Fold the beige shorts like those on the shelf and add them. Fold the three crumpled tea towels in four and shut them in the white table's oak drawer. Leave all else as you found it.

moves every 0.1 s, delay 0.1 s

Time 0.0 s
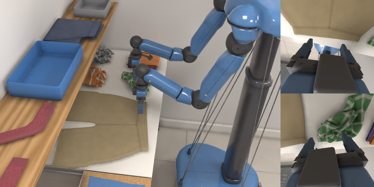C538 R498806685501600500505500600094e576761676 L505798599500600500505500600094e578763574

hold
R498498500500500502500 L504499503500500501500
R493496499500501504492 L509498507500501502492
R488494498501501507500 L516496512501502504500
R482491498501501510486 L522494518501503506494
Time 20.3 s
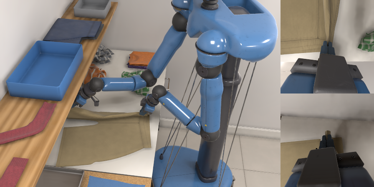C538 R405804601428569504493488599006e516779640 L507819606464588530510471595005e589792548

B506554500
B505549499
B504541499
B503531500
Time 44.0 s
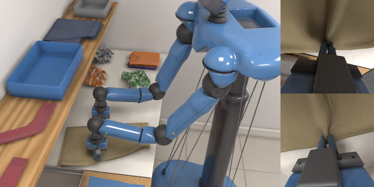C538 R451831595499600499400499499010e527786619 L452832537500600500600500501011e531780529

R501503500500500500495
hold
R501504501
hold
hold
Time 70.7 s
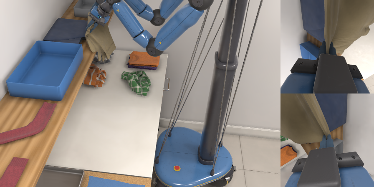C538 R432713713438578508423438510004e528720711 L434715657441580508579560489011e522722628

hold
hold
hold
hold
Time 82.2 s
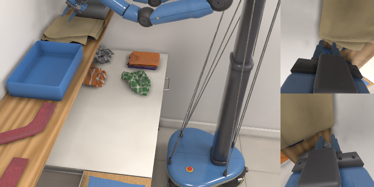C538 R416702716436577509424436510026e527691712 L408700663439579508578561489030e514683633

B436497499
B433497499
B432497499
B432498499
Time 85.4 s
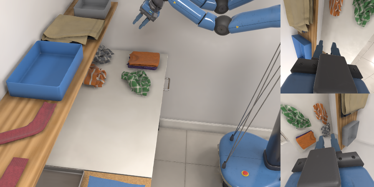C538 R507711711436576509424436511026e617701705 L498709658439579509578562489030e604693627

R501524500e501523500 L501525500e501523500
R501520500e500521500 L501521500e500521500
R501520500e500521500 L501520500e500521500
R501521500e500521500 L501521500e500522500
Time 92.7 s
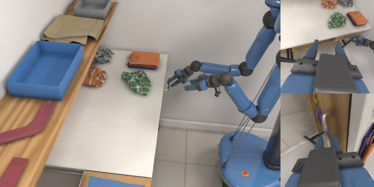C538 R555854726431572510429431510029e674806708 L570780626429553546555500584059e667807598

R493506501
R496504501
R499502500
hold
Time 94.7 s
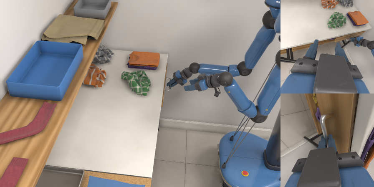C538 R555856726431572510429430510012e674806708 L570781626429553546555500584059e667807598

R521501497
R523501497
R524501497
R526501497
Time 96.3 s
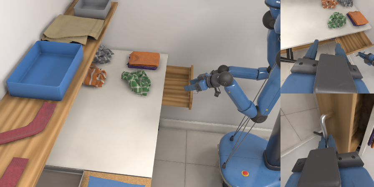C538 R604856720431572510429430510012e723804700 L570781626429553546555500584059e667807598

R513500498
hold
hold
hold
R506500498
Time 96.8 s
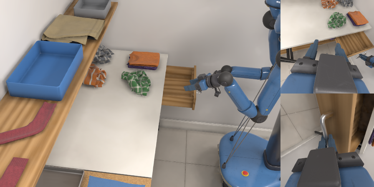C538 R606856719431572510429430510012e725804700 L570781626429553546555500584059e667807598

R510500498
R515500497
R519500497
R522500496
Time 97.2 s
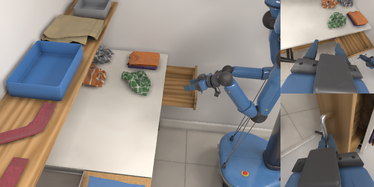C538 R610856719431572510429430510012e730802699 L570781626429553546555500584059e667807598

R523500496
R521500496
R519500497
R516500497
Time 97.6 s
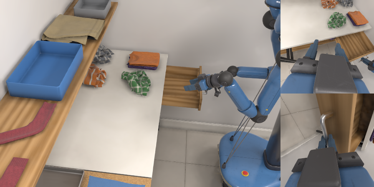C538 R618857718431572510429430510012e737799698 L570781626429553546555500584059e667807598

R513500497
hold
R505500498
hold
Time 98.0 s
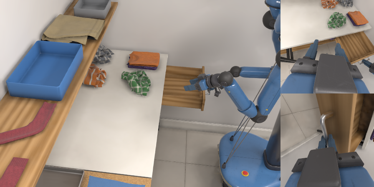C538 R621857717431572510429430510012e739798697 L570781626429553546555500584059e667807598

hold
R507500498
R510500498
R511500497
R510500497
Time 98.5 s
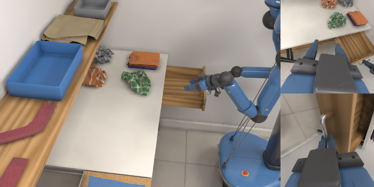C538 R623857717431572510429430510012e741797696 L570781626429553546555500584059e667807598

R508500498
hold
hold
hold
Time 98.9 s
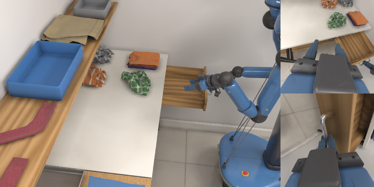C538 R624857717431572510429430510012e742796696 L570781626429553546555500584059e667807598

R507500498
R510500497
R511500497
R510500497
R508500498
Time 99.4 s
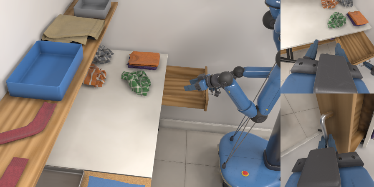C538 R626857717431572510429430510012e743795696 L570781626429553546555500584059e667807598

hold
hold
hold
R502500498500500500518
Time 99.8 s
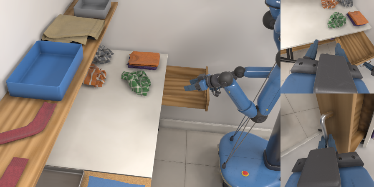C538 R628857717431572510429430510012e744794695 L570781626429553546555500584059e667807598

hold
R501500499
hold
hold
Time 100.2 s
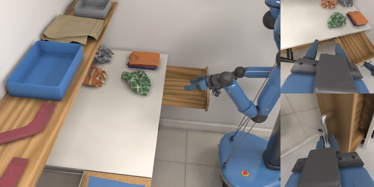C538 R628857716431572510429430510030e745794696 L570780626429553546555500584059e667807598

hold
R501498500
R504495499
R507493499
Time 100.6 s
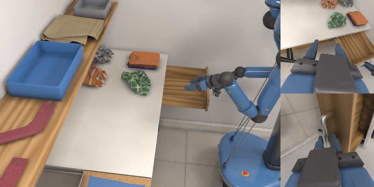C538 R628856716431572510429430510030e745794695 L570780626429553546555500584059e667807598

R510491499
R511490498
R510490498
R508493499
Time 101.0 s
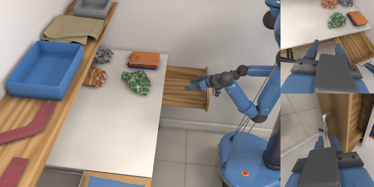C538 R632853716431572510429430510030e749791694 L570780626429553546555500584059e667807598

R505495500
R503497500
hold
hold
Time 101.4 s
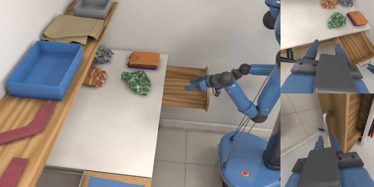C538 R634850715431572510429430510030e751789693 L570780626429553546555500584059e667807598

hold
R500498500 L500498500
R500492500e500493501 L500492500e499493500
R500484499e500485501 L500484500e500484500
R500478500e500480500 L500477500e498479500
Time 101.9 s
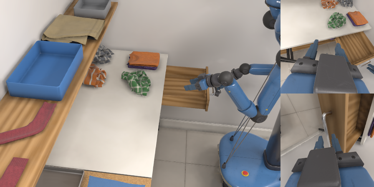C538 R634849715431572510429430510030e751788693 L570779626429553546555500584059e666806598

R500475500e500479500 L500475500e496479500
R500476500e500480500 L500476500e497479500
R500478500e500480500 L500478500e499479500
R500480500e499480500 L500480500e501480500
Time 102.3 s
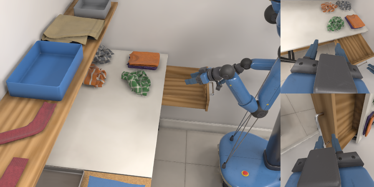C538 R634838715431572510429430510030e752779693 L570768626429553546555500584059e665797598

R500480500e499480500 L500480500e500480500
R500481500e499481500 L500481500e501480500
R500485500e499481500 L500485500e505481500
R500493500e498488500 Le507488500
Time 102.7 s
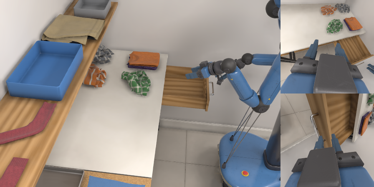C538 R634830715431572510429430510030e752770693 L570760626429553546555500584059e665788598

hold
hold
hold
hold
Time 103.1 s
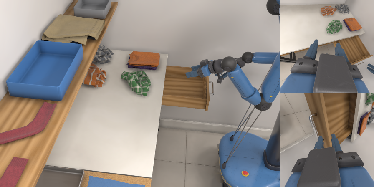C538 R634828715431572510429430510030e751767693 L570758626429553546555500584059e667785598

R496497501498502499500
R491493503496505498500
R484490505494507498500
R479488507492510497503
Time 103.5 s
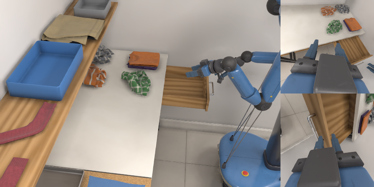C538 R632826716433573510428432517030e747770694 L570758626429553546555500584059e666785598

R476486508490512496500
R474485508489512496500
R473486508489512497500
R474487508489513496500
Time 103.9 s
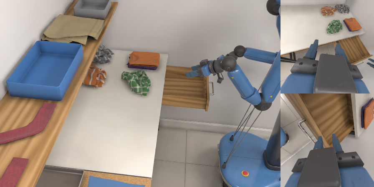C538 R622821719438578510430439536033e737776696 L570758626429553546555500584059e666785598

R474488508489513496500
R474489508489513496500
R474490508490513496500
R474491507491513496500
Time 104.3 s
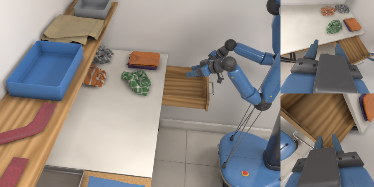C538 R609815723445583508437452562033e716784700 L570758626429553546555500584059e666785598

R474493507492514496500
R474493508493515496500
R475493508493515496500
R475493508492514496500
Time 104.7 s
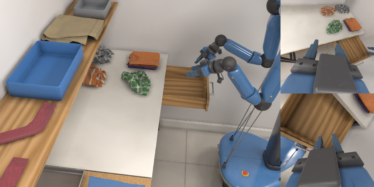C538 R598812727452587509450464579033e698786705 L570758626429553546555500584059e666785598

R474493508493514496500
R474494508493515495500
R475494507493515495500
R475494507493515496500
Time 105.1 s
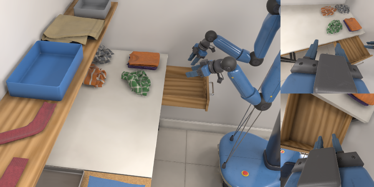C538 R588809730459591509466475591033e685786708 L570758626429553546555500584059e666785598

R475495507493515496500
R475495507493514496500
R474496506493514496500
R475497506493515496500
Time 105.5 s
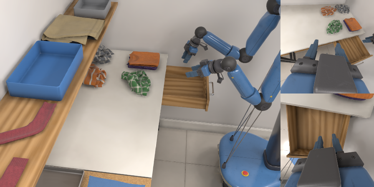C538 R575807734468594507488488599033e665780712 L570758626429553546555500584059e666785598

R476498506493514496500
R479498505494513496500
R484498504495510497500
R489499503497506499500
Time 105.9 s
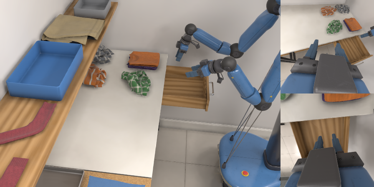C538 R566806736475597504507497600033e655776715 L570758626429553546555500584059e666785598

R494500502498503500500
hold
hold
hold
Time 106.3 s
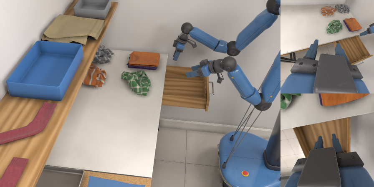C538 R563806737476597502513501599033e651774716 L570758626429553546555500584059e666785598

B501502500
B505509500
B511518500
B517528500
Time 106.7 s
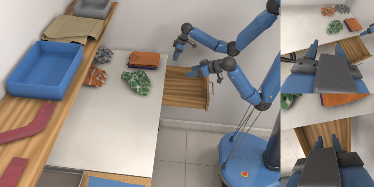C538 R562806735475597502513501599033e650774715 L569758625429553546555501584059e665785597

B522537501
B526545501
B529550501
R500499499 B531553501
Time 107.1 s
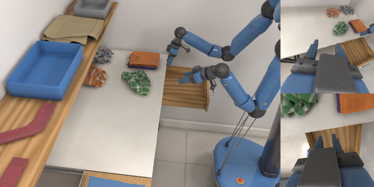C538 R547806716476597502513501599033e635774696 L554758605429553546554500584059e650785578

B532555501
B533556501
B533555501
B531552501
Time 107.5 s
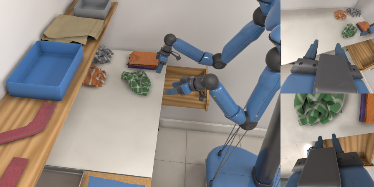C538 R531806696476597502512501599033e622774679 L538758585429553546554500584059e637785561

B529548501
B525543500
B521536500
R502499502500500500500 B516527500
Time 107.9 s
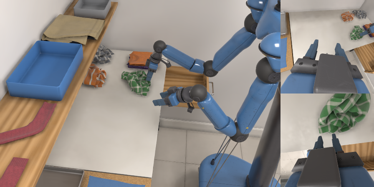C538 R516806676476597502512500599033e606774659 L523758566429553546554500584059e622785541

B511518501
B505508500
hold
R502500502
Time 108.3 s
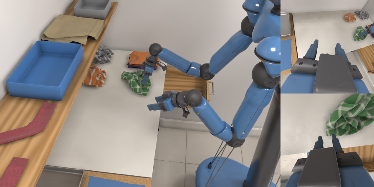C538 R511806670476597503512500599033e600774651 L518758559429553546554500584059e616785533

hold
hold
hold
hold
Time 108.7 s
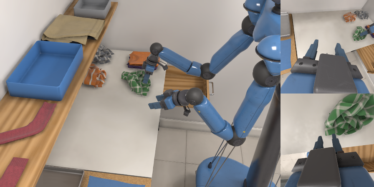C538 R512806671476597502512501599033e600774651 L519758560428553546554501584059e616785533

hold
hold
R500507501500500498500
R499517501500500496500
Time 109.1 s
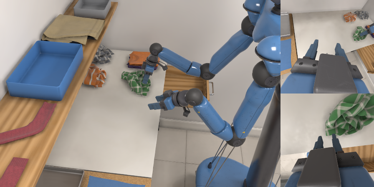C538 R512807671477597502512500599033e600774651 L519758560428553546554500584059e616785533

R498526501499500494500
R497531501499501492497
R498531502499501491500
R500529502499500491500
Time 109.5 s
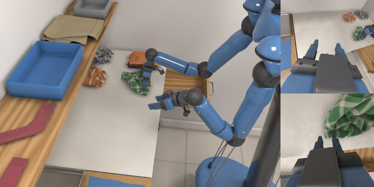C538 R511818671487599501513500599033e597772652 L519758560429553546554500584059e616785533

R500524501500500494500
R500519500500500497500
R501515499
R501511500
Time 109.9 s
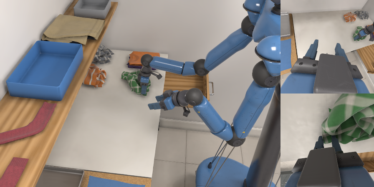C538 R511829672495600500513500599030e592768653 L519758560429553546554500584059e616785533

R500508500
R500506500
R500504500
hold
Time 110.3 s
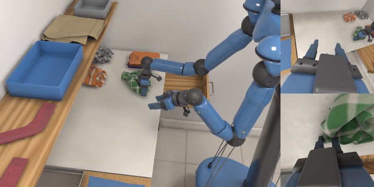C538 R511832672495600501513500599030e592768653 L519758560428553546554500584059e616785533

hold
R500503500
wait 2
R500503500499500500490
R500503500499500500490
R501503500500500500490
hold
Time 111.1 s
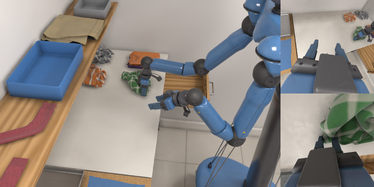C538 R511832672495600501513500599030e591768653 L519758560428553546554500584059e616785533

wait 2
R500503499499500500490
R500503499499500500490
R501503499499500500490
hold
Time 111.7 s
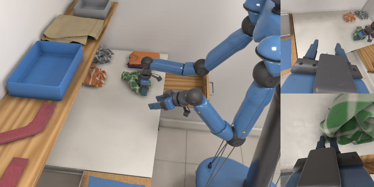C538 R511832672494600501513499599020e592768653 L519758560428553546554500584059e616785533

hold
R500503499499500500503
R500503499499500500495
R501503500500500500493
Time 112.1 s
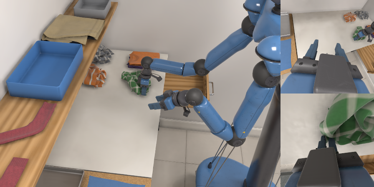C538 R511832672494600501513500599014e592768653 L519758560428553546554500584059e616785533

R501503500500500500493
R501503500499500499493
hold
R501503499500500500495
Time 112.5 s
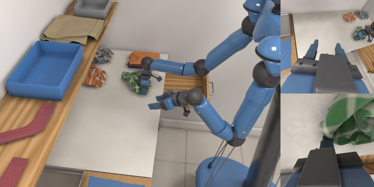C538 R511832672495600501513500599003e591768653 L519758560428553546554500584059e616785533

hold
hold
R501503500
hold
hold
